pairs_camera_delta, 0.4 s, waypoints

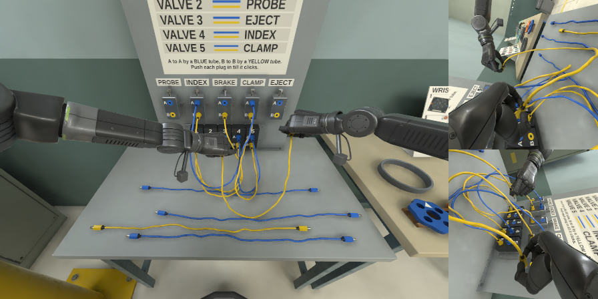R 241 -59 593, 3 12 99, -96 -28 6, 4, tips 19 33 108, 18 58 108, 7 45 62, -10 43 56, -22 42 50. L -5 19 599, 18 25 95, -98 13 15, 3, tips 18 -34 105, 19 -59 106, 6 -46 63, -11 -43 56, -22 -42 50. Base. Head 0 38. Camera 561, 0 -75 -66

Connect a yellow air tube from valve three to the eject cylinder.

R: position x=-13 y=-31 z=+33 rotation rx=+1.1 ry=-11.5 rz=-7.0 grip=-4 thumb thumb_x=+1 thumb_y=+24 thumb_z=-17 index index_x=+5 index_y=-21 index_z=-15 middle middle_x=+0 middle_y=+0 middle_z=+0 ring ring_x=+0 ring_y=+1 ring_z=-1 little little_x=+1 little_y=-1 little_z=+0 | L: position x=+9 y=-3 z=+94 rotation rx=+0.3 ry=+1.5 rz=+0.8 grip=-3 thumb thumb_x=+0 thumb_y=-11 thumb_z=-5 index index_x=+2 index_y=+13 index_z=-7 middle middle_x=+0 middle_y=+0 middle_z=+0 ring ring_x=+0 ring_y=-1 ring_z=-1 little little_x=+0 little_y=+0 little_z=+0 | base forward=+0 left=+0 turn_left=+0.0
